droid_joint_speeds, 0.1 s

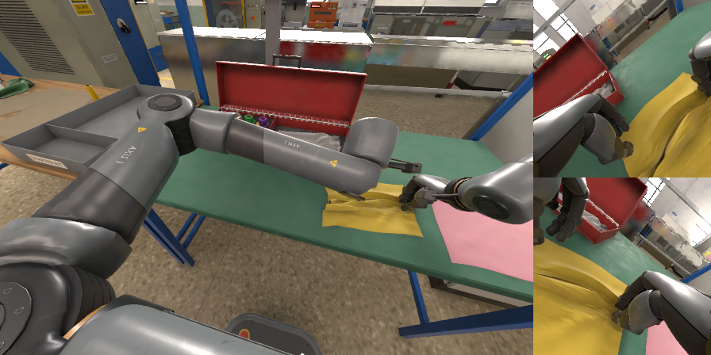R joints 57 106 -60 123 -106 47 -132, 501 -283 17, 5 1 -100, 100 -3 5, 1, tips 21 39 123, 24 57 125, 6 56 125, -13 40 67. L joints 91 33 -80 111 55 -87 99, 524 -108 49, 1 -1 -100, -100 1 -1, 17, tips 17 -27 124, 25 -61 125, 6 -61 124, -13 -40 67. Torso joints 461. Base. Head 14 46. Camera 128 20 418, 68 17 -72, 25 -97 0

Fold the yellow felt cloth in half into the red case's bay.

[0.00, 0.00, 0.00, 0.00, 0.00, 0.00, 0.00, 1.00, 0.000, 0.000, 0.000, 0.000, 0.000, 0.000, 0.000, 0.000, 0.000, 0.000, 0.000, 0.000, -0.07, -0.04, -0.07, -0.10, -0.10, 0.09, -0.03, 0.87, -0.010, 0.039, 0.020, 0.000, -0.060, 0.010, 0.000, -0.050, 0.010, 0.001, 0.011, 0.007, 0.000, 0.000, 0.000, 0.00, 0.00, 0.00]
